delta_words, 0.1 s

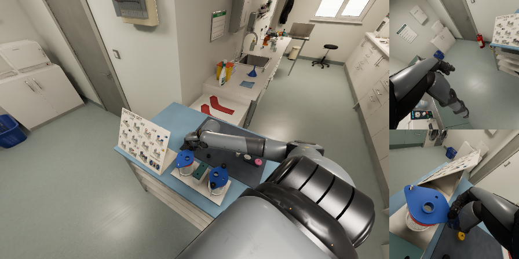R -19 659 506, 0 100 -1, -85 1 52, 19, tips 16 29 123, 25 65 125, 6 63 124, -13 40 65. L -577 224 -126, 0 100 0, 62 0 -79, 96, tips 17 13 122, 29 -106 123, 6 -107 125, -18 -107 121. Base. Head -38 45. Camera 825, 0 71 71, 100 0 0

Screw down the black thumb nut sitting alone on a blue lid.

R left 1 near 1 cw 23 close 15t502515496i499493498m500492497r500500497 L right 0 B500500500 E500500
